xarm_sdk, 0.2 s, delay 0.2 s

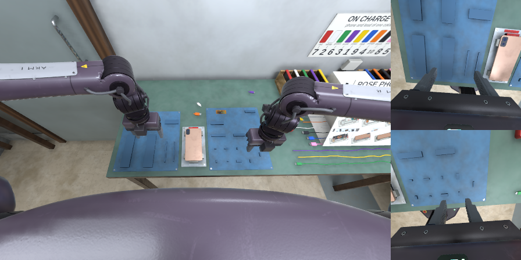R 354 -233 109, 0 0 -100, 1 -100 0, 40. L 403 178 131, 0 0 -100, 1 -100 0, 80. Base. Head 0 60. Camera 122 0 662, 49 0 -87, 0 -100 0
right.set_servo_cartesian([353.8, -233.2, 109.0, 179.9, 0.1, 0.8])
right.set_gripper_position(309)
left.set_servo_cartesian([402.8, 177.9, 131.0, -179.9, -0.2, 0.7])
left.set_gripper_position(620)
base.move(0.0, 0.0, 0.0)
head.move(-0.1, 60.1)

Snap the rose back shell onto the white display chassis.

right.set_servo_cartesian([353.7, -233.3, 108.9, 179.9, 0.1, 0.8])
left.set_servo_cartesian([403.0, 177.4, 128.7, -179.8, -0.1, 0.7])
